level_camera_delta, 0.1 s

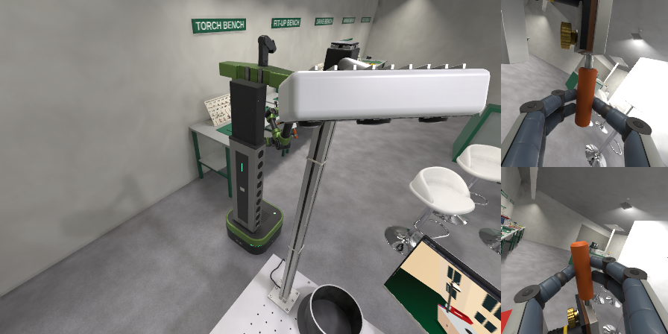R 355 679 1859, 91 -18 36, 26 -43 -86, 17, tips 0 -20 144, 12 14 145, -12 15 145. L 427 913 1755, 91 -13 39, 29 -47 -83, 17, tips 0 17 145, 12 -17 146, -12 -17 146. Base. Camera 1866, 1 59 81, 100 -1 0

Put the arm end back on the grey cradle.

R500497499501500500485t500531484i500479491m500480492 L500499499500500500485t500473487i500526487m500526487 B504500501
